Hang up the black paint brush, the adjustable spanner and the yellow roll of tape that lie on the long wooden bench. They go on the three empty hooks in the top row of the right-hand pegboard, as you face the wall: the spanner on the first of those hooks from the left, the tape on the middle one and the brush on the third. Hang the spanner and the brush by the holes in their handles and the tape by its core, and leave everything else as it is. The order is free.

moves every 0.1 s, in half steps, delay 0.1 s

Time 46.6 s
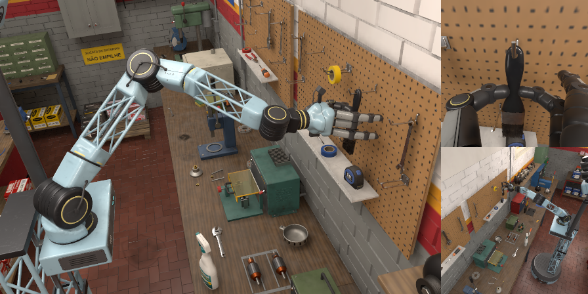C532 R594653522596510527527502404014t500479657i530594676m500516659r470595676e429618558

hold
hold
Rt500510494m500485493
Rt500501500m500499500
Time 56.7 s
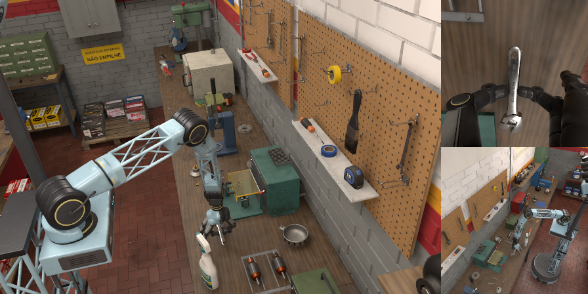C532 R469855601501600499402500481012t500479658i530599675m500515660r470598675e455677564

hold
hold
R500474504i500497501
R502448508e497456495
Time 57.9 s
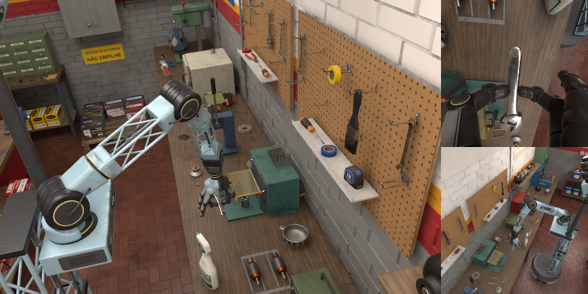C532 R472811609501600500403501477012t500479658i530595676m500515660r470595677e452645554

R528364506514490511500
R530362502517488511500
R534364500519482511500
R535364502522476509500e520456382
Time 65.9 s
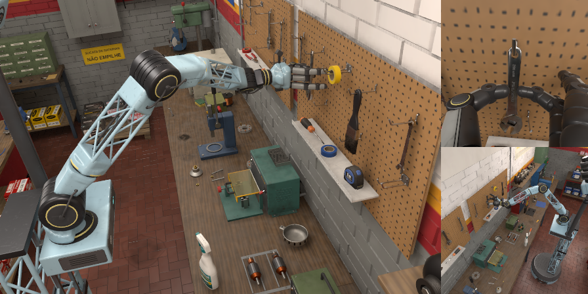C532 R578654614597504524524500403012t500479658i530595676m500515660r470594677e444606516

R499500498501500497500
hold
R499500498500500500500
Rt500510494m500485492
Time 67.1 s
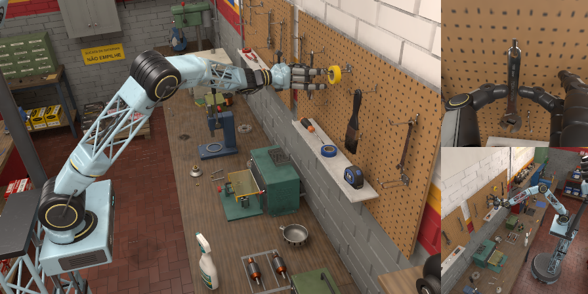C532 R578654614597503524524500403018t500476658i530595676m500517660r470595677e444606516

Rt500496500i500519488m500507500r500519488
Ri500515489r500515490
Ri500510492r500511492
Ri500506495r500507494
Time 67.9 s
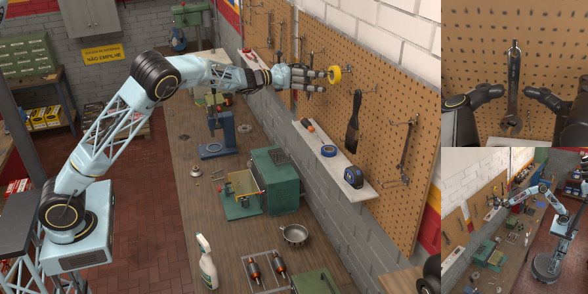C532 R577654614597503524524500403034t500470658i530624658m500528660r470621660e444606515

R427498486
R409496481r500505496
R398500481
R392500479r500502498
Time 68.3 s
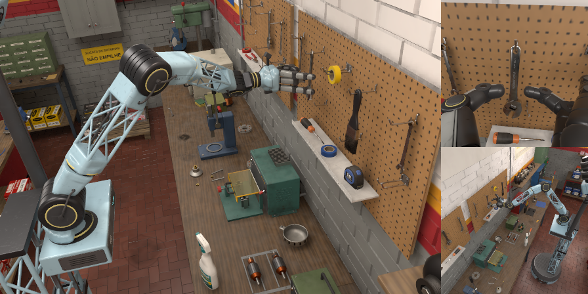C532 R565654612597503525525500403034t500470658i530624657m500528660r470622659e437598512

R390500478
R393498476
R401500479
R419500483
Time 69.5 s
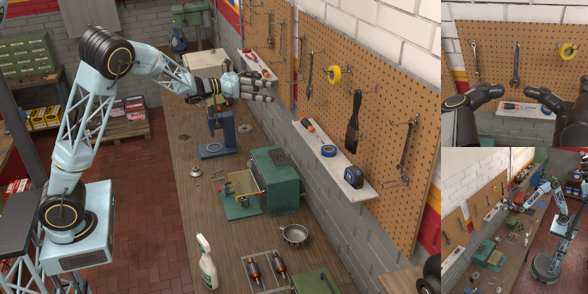C532 R529654605597503524524500403034t500470658i530624657m500528660r470625657e416583507

hold
hold
hold
hold
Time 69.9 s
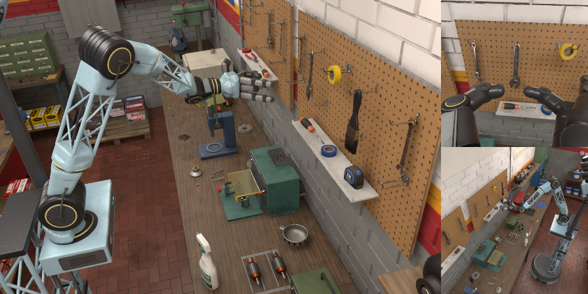C532 R529654605597503524524500403034t500470658i530624657m500528660r470625657e416583507

hold
hold
hold
hold
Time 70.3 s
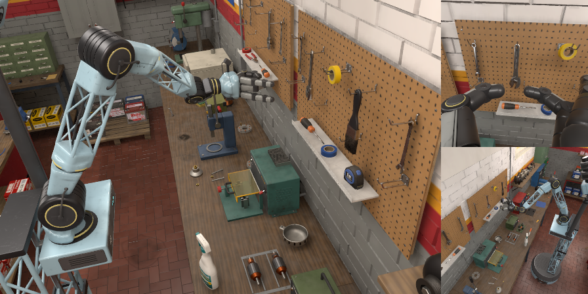C532 R529654605597503524524500403034t500470658i530624657m500528660r470625657e416583507

done
